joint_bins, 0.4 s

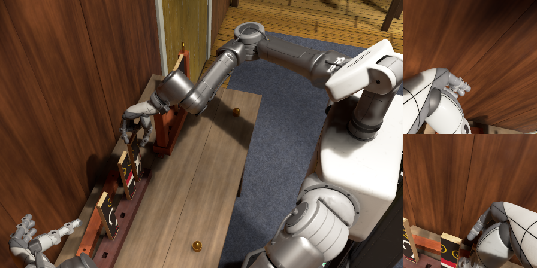R joints 69 40 -70 112 42 -62 93, 655 48 298, -3 42 -91, 99 14 3, 20, tips 14 25 134, 16 76 135, 7 47 80, -11 43 71. L joints 31 52 27 104 85 -94 71, 619 436 487, 12 -91 -40, -92 -25 29, 104, tips 9 10 133, 25 -112 135, 7 -113 135, -11 -113 131. Torso joints 800. Base. Camera 155 692 1305, 25 -58 -78, -92 -39 0

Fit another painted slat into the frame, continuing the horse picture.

129 104 121 101 119 134 129 49 128 128 128 128 128 128 128 128 128 128 128 128 128 128 128 129 128 128 129 255 128 128 128 128 128 128 128 128 128 128 128 128 128 128 128 128
